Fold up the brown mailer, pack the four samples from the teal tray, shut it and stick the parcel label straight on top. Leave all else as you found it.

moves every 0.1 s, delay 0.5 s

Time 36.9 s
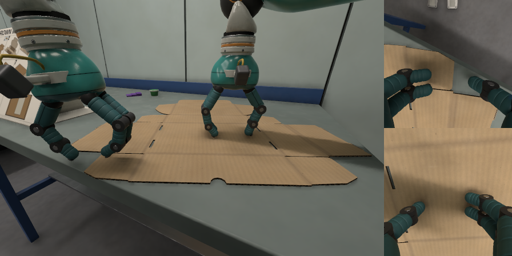C523 R523535330501600500400501505047t500464645i512529645m488529645e584471290 L462533305509600500400509504043t500533633i512472631m488473631e389493279 E504522

Rt500491501i500509501m500509501 Lt500498498i500498501m500497501
Rt500491501i500507500m500507500
Rt500491501i500506500 L501500502i500499500m500499500
hold
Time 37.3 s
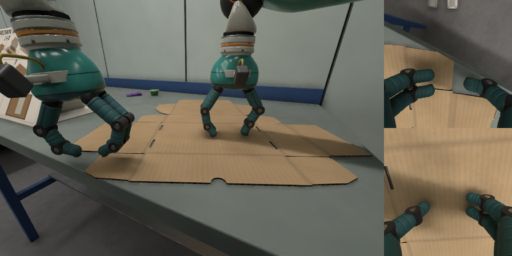C523 R522535330500600500400500505056t500464645i512536646m488536646e584471290 L462533305509600500401509504036t500529632i512476630m488476630e389493279 E504522

Rt500491501m500503500
Ri500503500 L500500500
L501503500
L502508500
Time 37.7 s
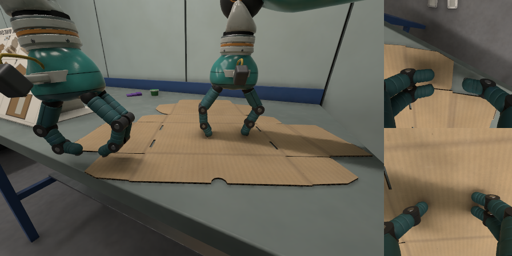C523 R522535330500600500400500504066t500461645i512544646m488544646e584471290 L462533305509600500401509504036t500527630i512474631m488474631e389493279 E504522

L502512500
Rt500491501 L502513501
L504510500
L507505500
L509503500
